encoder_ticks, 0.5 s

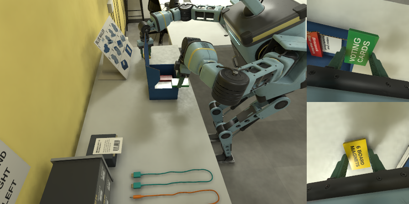R joints 117 36 -103 58 -84 77 -89, 645 -341 816, 0 0 -100, 94 34 0, 49. L joints 127 39 -93 121 -96 86 -99, 460 138 931, 20 -1 -98, 2 100 0, 57. Torso joints 377. Base. Camera 588 888 1527, 1 -71 -70, -100 2 -3
3380,2458,876,2709,1095,2926,1039,49,3489,2494,986,3427,958,3028,922,57,377,0,0,2048

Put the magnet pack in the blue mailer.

3382,2459,877,2711,1095,2927,1040,36,3474,2298,984,3199,954,3015,892,48,375,0,0,2048
